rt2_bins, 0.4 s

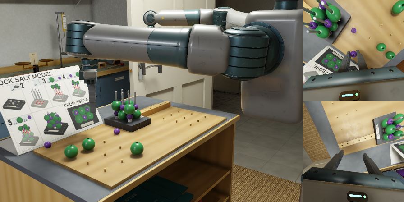R 750 -260 215, 0 0 -100, 42 91 0, 80. L 738 143 127, 0 0 -100, -73 68 0, 25. Base. Camera -219 942 502, 61 -75 -27, -78 -63 -2

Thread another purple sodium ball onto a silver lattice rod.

0 128 128 128 128 128 128 96 118 65 164 129 128 124 211 128 128 128
